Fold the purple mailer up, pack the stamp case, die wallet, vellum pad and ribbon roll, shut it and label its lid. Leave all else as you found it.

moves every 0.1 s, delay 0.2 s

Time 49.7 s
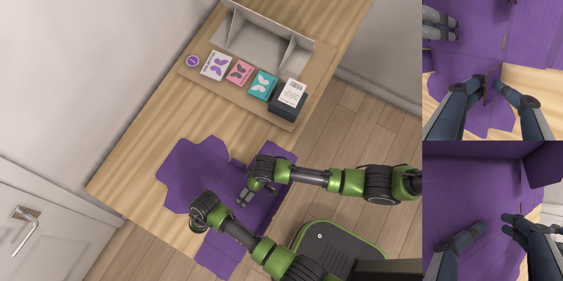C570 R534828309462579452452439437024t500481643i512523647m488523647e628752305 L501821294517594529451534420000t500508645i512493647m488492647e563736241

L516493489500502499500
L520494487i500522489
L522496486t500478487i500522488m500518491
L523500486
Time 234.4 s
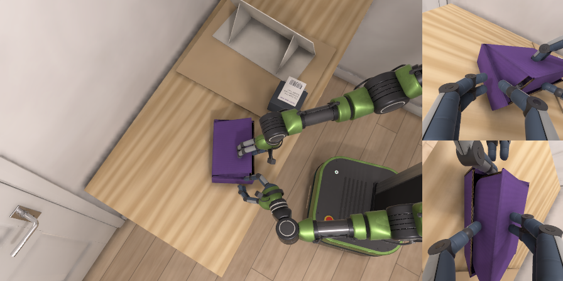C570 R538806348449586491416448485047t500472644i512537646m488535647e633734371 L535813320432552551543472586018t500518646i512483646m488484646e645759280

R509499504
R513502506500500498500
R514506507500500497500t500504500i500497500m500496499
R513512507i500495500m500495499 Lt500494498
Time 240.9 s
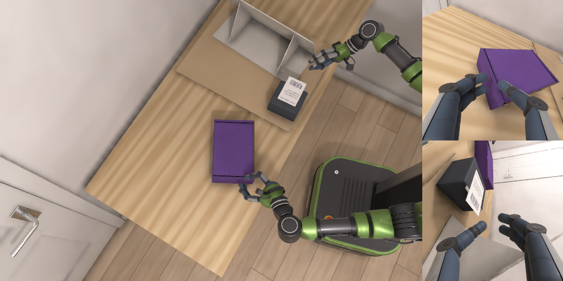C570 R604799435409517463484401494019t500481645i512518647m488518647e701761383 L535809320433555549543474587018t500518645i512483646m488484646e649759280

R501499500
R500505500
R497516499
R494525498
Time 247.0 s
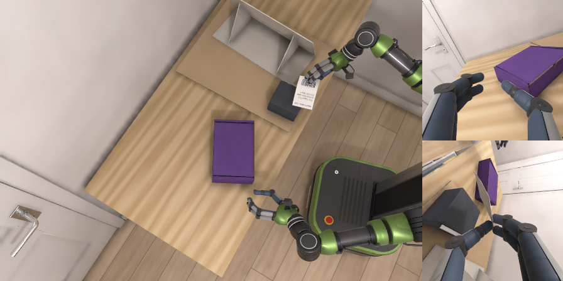C570 R596787412418535455468406486000t500493644i512506646m488506646e705761382 L542801305415518550553542574030t500524645i512477647m488477646e662761279

R506504470505495493500 L536491491479515530500
R507507471505496493500 L539494493479516529500
R508510472505496494500 L541495495478516529500
R510513474505496494500 L543498497478517528500
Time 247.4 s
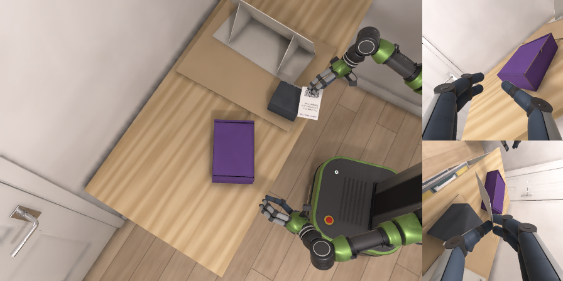C570 R598787401424545453460411479000t500493644i512506646m488506646e707761382 L553797301421502561541575551030t500524645i512477647m488477646e670762281

R512516477505497495500 L546500498478518527500
R513519480505498496500t500505498i500493497m500493497 L548503498477520526500
R514519482504498497500 L547504499478519524500
R510513487 L534504499484514517500
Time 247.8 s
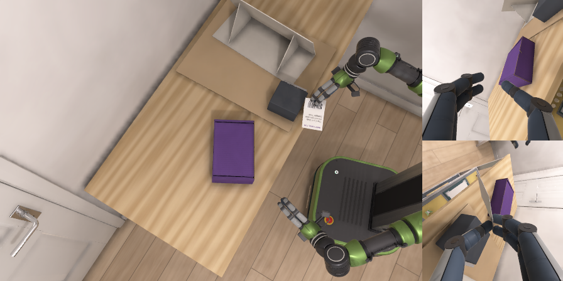C570 R601792392430553452455415471000t500493644i512506646m488506646e711760382 L568796300435496576520595523030t500524645i512477647m488477646e678761285

R506507493501499499500 L518502500492508509500
hold
hold
hold
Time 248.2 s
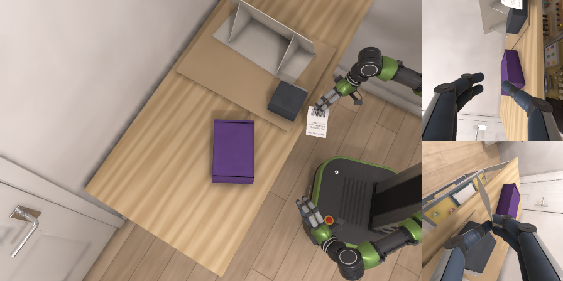C570 R604797387432557453453418468000t500492644i512506646m488506646e716760382 L580797300450500586501600500030t500524645i512477647m488477646e684760288

hold
B500502498
B499508491
B498517481
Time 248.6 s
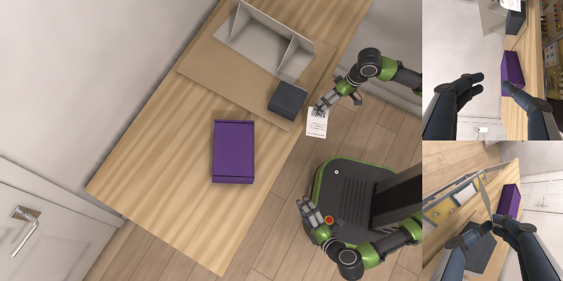C570 R604797387433557453453418467000t500492644i512506646m488506646e716760382 L580797300451500587500600500030t500524645i512477647m488477646e684760288

B497527472
B496535463
B495543455
B495549447
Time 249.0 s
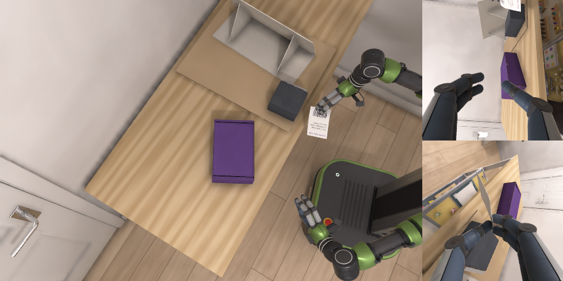C570 R607797386430557456452418470000t500492644i512506646m488506646e717760374 L578797301455500589500600500030t500524645i512477647m488477646e680760282

B495555441
B495559436
B495563432
B495566429
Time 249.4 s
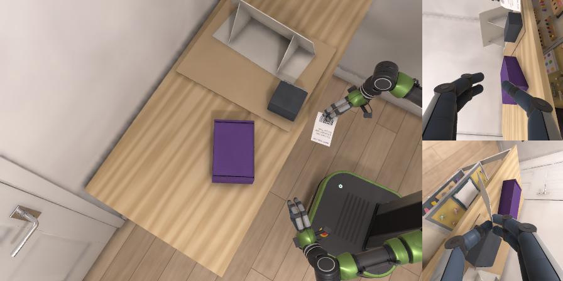C570 R613797379424557468448418478000t500492644i512506646m488506646e720760351 L571797299470500595500600500030t500524645i512477647m488477646e669760266

B494567428
B494567428
B495566430
B495563433
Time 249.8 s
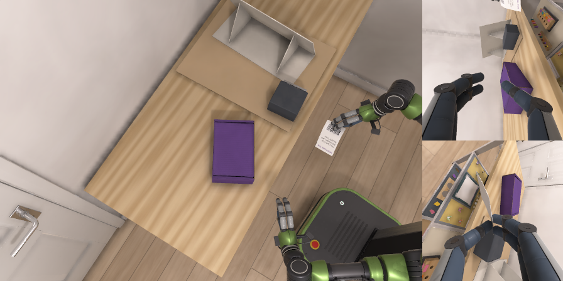C570 R619797369419557485444418489000t500492644i512506646m488506646e718760319 L561797299491500600500600500030t500524645i512477647m488477646e650760246

B495559437
B495554441
B496548448
B496541456
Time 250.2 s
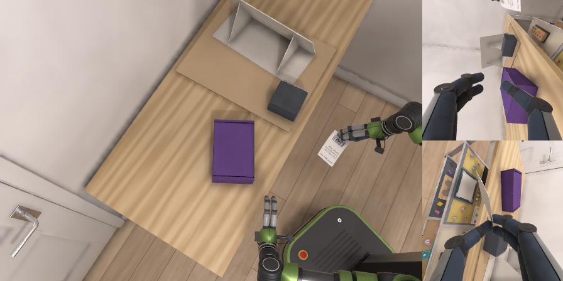C570 R622797358418557502443418501000t500492644i512506646m488506646e709760289 L552797302511500599500600500030t500524645i512477647m488477646e628760232

B496533464
B497525472
B498516482
B499507492
